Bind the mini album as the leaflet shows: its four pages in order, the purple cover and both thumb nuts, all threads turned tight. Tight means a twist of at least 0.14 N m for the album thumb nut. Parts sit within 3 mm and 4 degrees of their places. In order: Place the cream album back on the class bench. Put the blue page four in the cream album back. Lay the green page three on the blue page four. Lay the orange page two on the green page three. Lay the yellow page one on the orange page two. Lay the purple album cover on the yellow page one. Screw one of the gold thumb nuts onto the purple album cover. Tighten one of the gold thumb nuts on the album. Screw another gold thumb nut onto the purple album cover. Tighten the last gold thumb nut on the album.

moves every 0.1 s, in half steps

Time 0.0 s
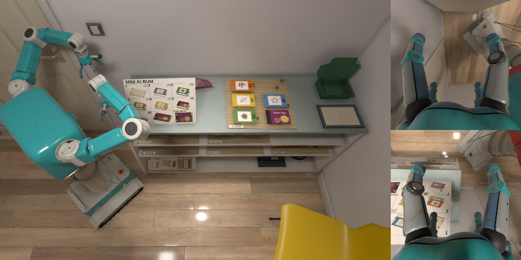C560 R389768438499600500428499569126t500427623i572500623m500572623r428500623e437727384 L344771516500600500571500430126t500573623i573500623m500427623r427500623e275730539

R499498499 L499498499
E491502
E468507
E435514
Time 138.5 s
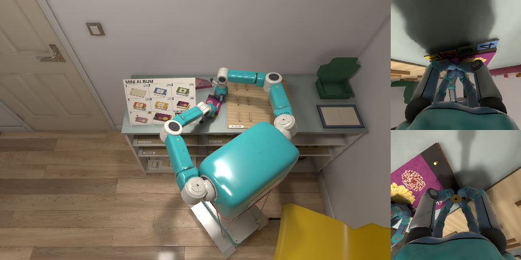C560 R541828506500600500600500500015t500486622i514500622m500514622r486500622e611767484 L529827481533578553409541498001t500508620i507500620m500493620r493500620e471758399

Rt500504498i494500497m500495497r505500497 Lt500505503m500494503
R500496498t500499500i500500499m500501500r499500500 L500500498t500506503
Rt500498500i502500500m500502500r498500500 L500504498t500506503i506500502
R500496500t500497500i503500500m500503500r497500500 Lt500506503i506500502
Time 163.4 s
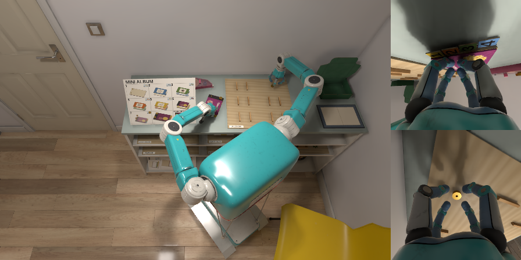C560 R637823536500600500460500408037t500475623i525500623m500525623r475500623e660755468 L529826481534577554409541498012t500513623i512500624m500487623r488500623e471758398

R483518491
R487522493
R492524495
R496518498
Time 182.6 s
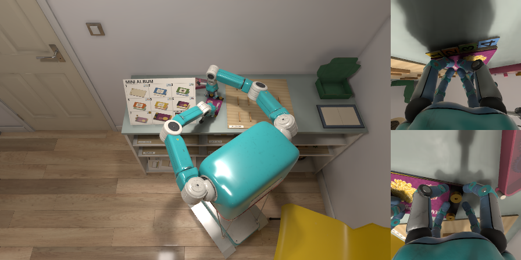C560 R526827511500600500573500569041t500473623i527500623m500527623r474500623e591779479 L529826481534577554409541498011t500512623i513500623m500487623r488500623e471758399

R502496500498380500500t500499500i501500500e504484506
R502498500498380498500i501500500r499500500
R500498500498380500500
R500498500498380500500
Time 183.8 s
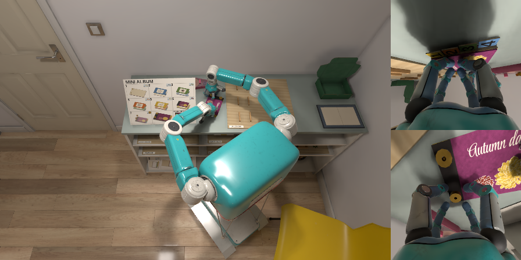C560 R526827511500600500402500481042t500472623i527500623m500527623r473500623e592773480 L529826481534577554409541498012t500514622i512500623m500487623r488500623e471758398

R502498500498378500500
R500498500500380500500 Lt500501502
R500498500500380500500e502488504
R502496500498380500500
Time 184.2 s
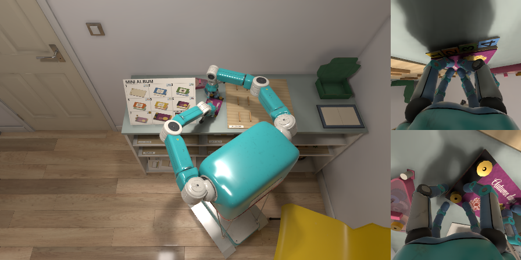C560 R526827511500600500465500406042t500472623i527500623m500527623r473500623e593771481 L529826481534577554409541498011t500513623i513500623m500487623r488500623e471758399

R500496500498378500500t500504500i496500500m500497500r504500500
R500498498498380500500t500512500i488500500m500489500r511500500
R500498498500380500500t500512500r511500500 Lt500502501
R502498500500380500500t500513500i488500500m500489500r512500500
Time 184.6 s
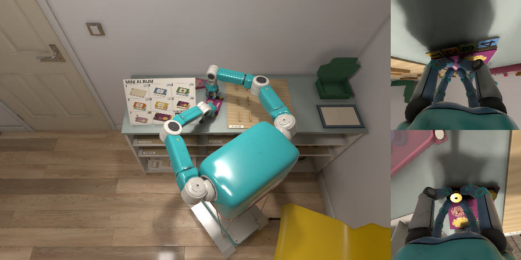C560 R526827511500600500551500414023t500483623i518500623m500519623r481500623e593770481 L529826481534577554409541498011t500512623i513500623m500487623r488500623e471758399

R502498500500388500500t500506500i491500500m500489500r511500500
R502500500500430500500t500501500i494500500m500495500r505500500
R500502498500482500500t500506497i493500497m500495497r506500497
R500504500500544500500t500515492i481500489m500483490r518500489e494498500
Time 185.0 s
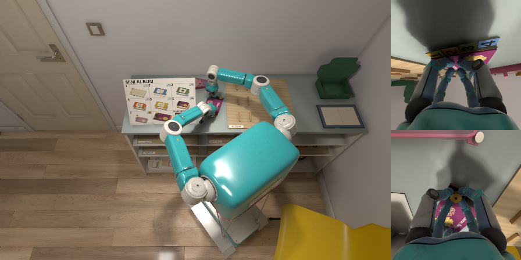C560 R526827511500600500581501442018t500485624i515500625m500516624r485500624e593770481 L529826481533577554409541498011t500512623i513500623m500487623r488500623e471758399

R500504500500596500500t500522486i471500479m500473481r528500480
R502500498500618500500t500523485i469500477m500471479r530500478
R502500498500622500500
R500500498502622500500i471500478 Li507500502
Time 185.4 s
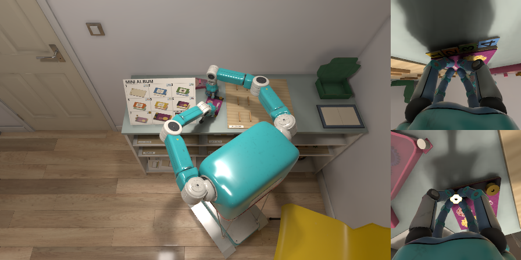C560 R526828511500600500505500400014t500487623i514500623m500514622r486500623e593771481 L529826481534577554409541498011t500512623i513500623m500487623r488500623e471758398

R500500498502622500500
R500500498502620500500m500472480e498504498
R500498498500622500500
R500498498500620502500
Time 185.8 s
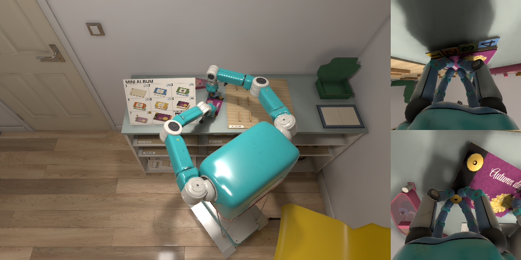C560 R527828511500600500432500426014t500487623i513500623m500514622r486500623e592772481 L529826481533577554409541498011t500512623i513500623m500487623r488500623e471758399

R500498498502620502500
R500498498502620500500e500506498
R500498500500620500500 Li507500503
R500498500502622500500
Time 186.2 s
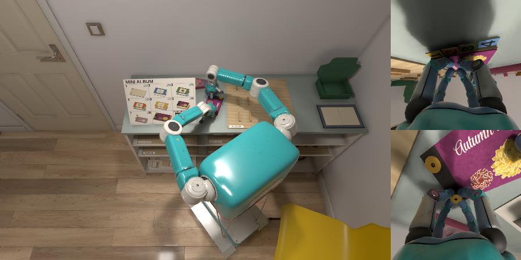C560 R527828511500600500402500518014t500487623i513500623m500514622r486500623e592773480 L529826481533577554409541498011t500512623i513500623m500487623r488500623e471758399

R500498500502620500500 Lt500503501
R500498500502620502500e500504500
R500498500502620502500
R500498500502622500500
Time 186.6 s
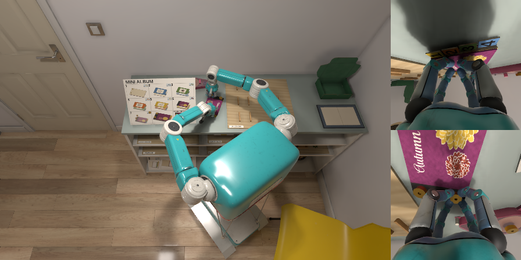C560 R526828511500600500453500588014t500487623i513500623m500514622r486500623e592775480 L529826481534577554409541498011t500512623i513500623m500487623r488500623e471758399

R500498500502620500500
R500498500502620500500
R500498500502622502500e500508498
R502498500502622502500
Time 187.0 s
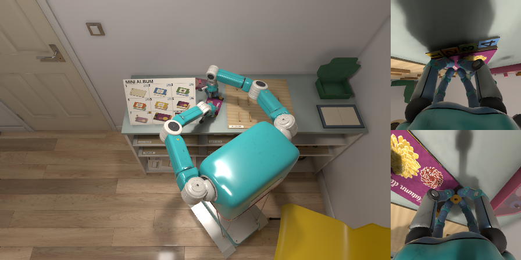C560 R526828511500600500540500592014t500487623i513500623m500514622r486500623e592777479 L529826481534577554409541498011t500512623i513500623m500487623r488500623e471758399

R502498500502620500500
R500498500502620500500
R500498500502620500500
R500498498502620500500e500508496
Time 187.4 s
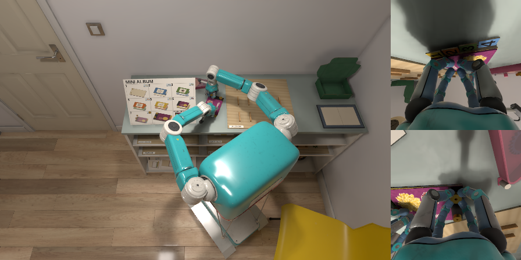C560 R526828511500600500593500537014t500487623i513500623m500514622r486500623e591780478 L529826481534577554409541498011t500512623i513500623m500487623r488500623e471758399

R500498498502612500500
R500498498502572500500
R500498498500526500500
hold
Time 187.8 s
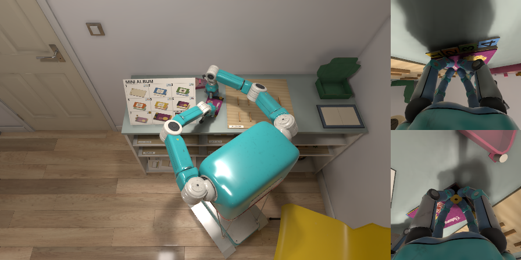C560 R526828511500600500599500483014t500487623i514500623m500514622r486500623e591781478 L529826481534577554409541498011t500512623i513500623m500487623r488500623e471758399

hold
Rt500511494i484500491m500484492r516500491
R500496498t500499500i499500500m500499500r501500500
Rt500498500i501500500m500501500r499500500 Li507500504
R500494498t500498500i502500500m500502500r497500500 Lt500503501
Rt500497499i503500499m500503499r497500499
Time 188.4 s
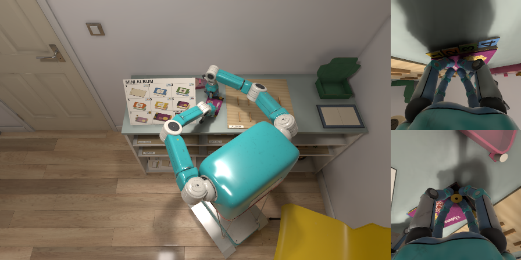C560 R526827511500600500599500483020t500484623i517500624m500517623r484500623e590781478 L529826481534577554409541498012t500513623i512500624m500487623r488500623e471758398

R502494500500492500500t500492499i507500499m500508499r492500499
R502496500500450500500t500488500i512500499m500513500r489500500
R502498500500406500500i510500500m500509501 Li508500503
R500498500498384500500
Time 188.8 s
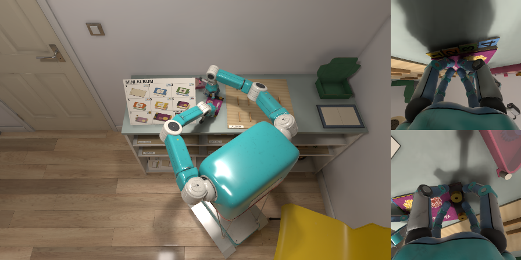C560 R526827511500600500598500519039t500474623i526500623m500527623r475500623e591780478 L529826481534577554409541498012t500513623i512500624m500487623r488500623e471758398

R500498500498380500500i502500500 Li508500502
R502498500498380500500e505482508
R502496500498380500500
R500496500498380500500
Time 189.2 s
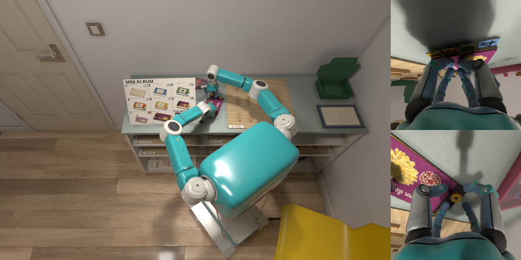C560 R526827511500600500546500589042t500472623i528500623m500528623r473500623e592777479 L529826481534577554409541498012t500513623i512500623m500487623r488500623e471758399

R500498500498380500500
R502498502498380500500
R502498500500380500500 Li508500503
R500498500500380500500
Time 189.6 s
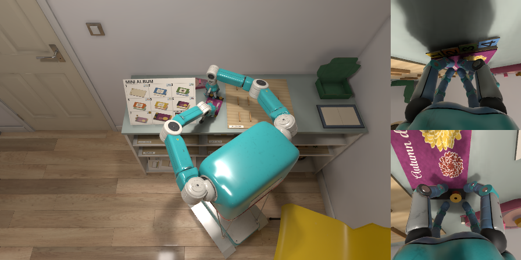C560 R526827511500600500449500586042t500472623i528500623m500528623r473500623e592775480 L529826481534577554409541498012t500513623i512500623m500487623r488500623e471758399

R500498498498380498500 Lt500502502
R502498498498380498500e500486504
R502498500498380500500
R500496500498382500500
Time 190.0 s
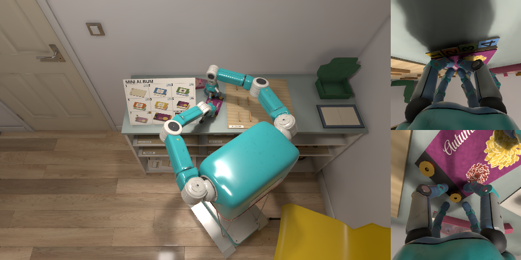C560 R526827511500600500401500514042t500472623i528500623m500528623r473500623e592773481 L529826481533577554409541498011t500512623i513500623m500487623r488500623e471758399

R500498500498380500500 Lt500503501
R500498500498380500500
R502498500500380500500
R502498500500380500500
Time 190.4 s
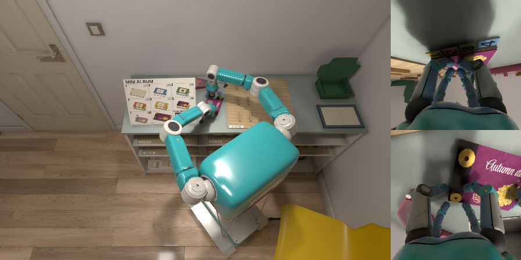C560 R526827511500600500427500432042t500472623i528500623m500528623r473500623e593772481 L529826481534577554409541498011t500512623i513500623m500487623r488500623e471758399

R500498500498380500500e500488502
R500498500498378500500
R500496498500380500500t500504500i497500500m500496500r504500500
R502498498500380500500t500512500i489500500m500488500r511500500
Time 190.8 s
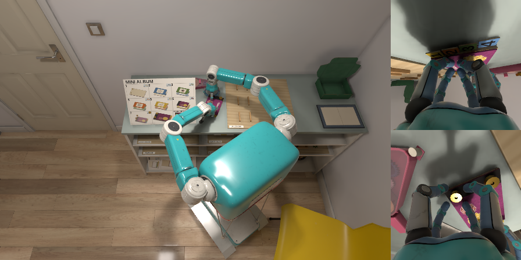C560 R526827511500600500509500400039t500474623i527500623m500526623r474500623e593770481 L529826481534577554409541498011t500512623i513500623m500487623r488500623e471758399

R502498500500380500500t500512500m500488500r511500500
R502498500498380498500t500512500i489500500m500487500r512500500
R500498500498388498500i488500500m500493499r511500500 Lt500504501
R500500500500430500500t500501500i495500500m500494499r505500500 Li508500503
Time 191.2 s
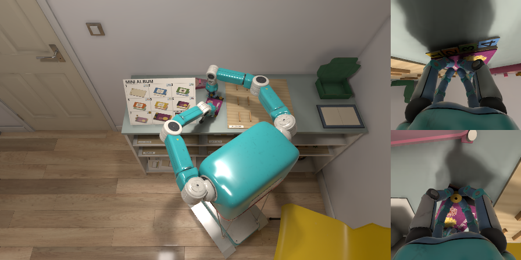C560 R526827511500600500579500439018t500485624i516500624m500516624r485500624e592770481 L529826481534577554409541498011t500513623i513500623m500487623r488500623e471758399

R500502498500482502500t500502499i499500499m500496498r503500499
R500502498500546500500t500511494i487500492m500484491r514500491e502498498
R500502500500596500500t500519489i476500484m500474483r525500483 Lt500503501
R500500500502616500500t500523485i470500478m500468477r530500477
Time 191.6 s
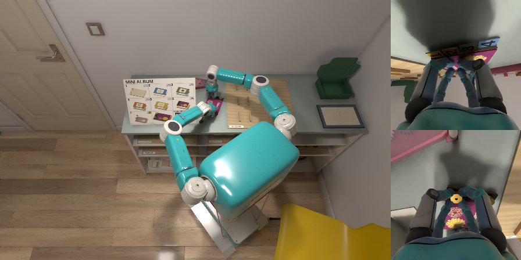C560 R526828511500600500547500412015t500486623i515500622m500514623r487500623e592770481 L529826481534577554409541498012t500513623i513500623m500487623r488500623e471758399

R502498500502620500500r529500479
R502498498502620500500i471500480m500469478
R500498498502620500500e498500500
R500498498502620500500
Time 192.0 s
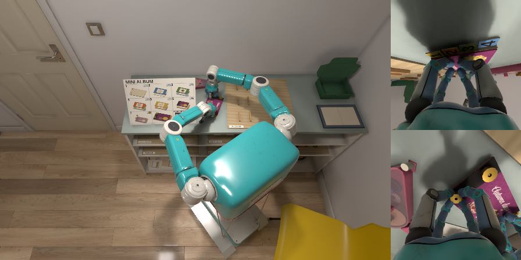C560 R526828511500600500461500408014t500487623i514500622m500514623r487500622e592771481 L529826481534577554409541498012t500513623i513500623m500487623r488500623e471758399

R500498498502622502500
R500498498502620502500 Lt500502502
R500498498500620500500
R500498498500620500500
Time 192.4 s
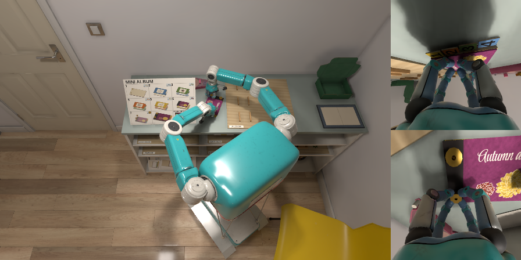C560 R527828511500600500407500463014t500486623i514500622m500514623r487500622e592773481 L529826481534577554409541498011t500513623i513500623m500487623r488500623e471758399

R500498498502622500500
R500498498502620500500e502502498
R500498498502620502500
R500498498502620502500 Lt500503501
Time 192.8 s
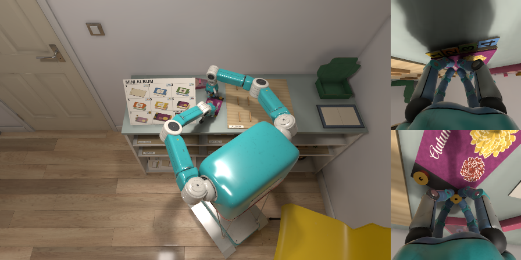C560 R527828511500600500419500559014t500487623i514500622m500514623r487500622e592774480 L529826481533577554409541498011t500512623i513500623m500487623r488500623e471758399

R500498498500620500500
R500498498500622500500
R500498498502620500500
R500496500502620500500e500504498
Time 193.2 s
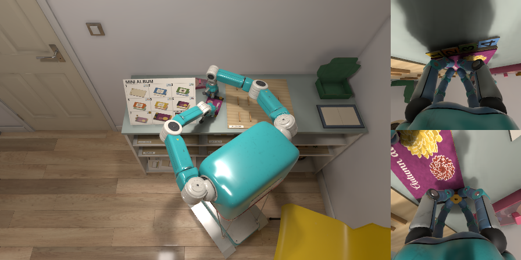C560 R527828511500600500496500600014t500487623i514500622m500514623r487500622e592777479 L529826481534577554409541498011t500512623i513500623m500487623r488500623e471758399

R500496500502620502500
R500498500502620502500
R500496500502620500500
R500496500502620500500
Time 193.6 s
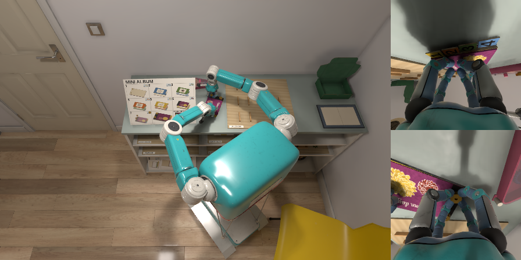C560 R526828511500600500576500565014t500487623i514500622m500514623r487500622e591779479 L529826481534577554409541498011t500512623i513500623m500487623r488500623e471758399

R500498500502622500500 Lt500503501
R500498500502620500500e498508496
R502496500502610500500
R502496500502570500500
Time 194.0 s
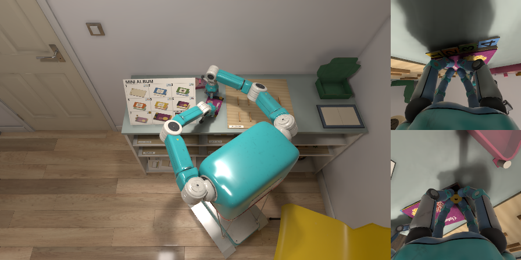C560 R526828511500600500599500488014t500487623i514500622m500514623r487500622e591781478 L529826481534577554409541498011t500513623i513500623m500487623r488500623e471758399

R500498500500528500500
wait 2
R500496498t500516491i478500486m500476486r523500486
R500494498t500506497i492500496m500491496r508500496
Rt500499500i501500500m500501500r499500500
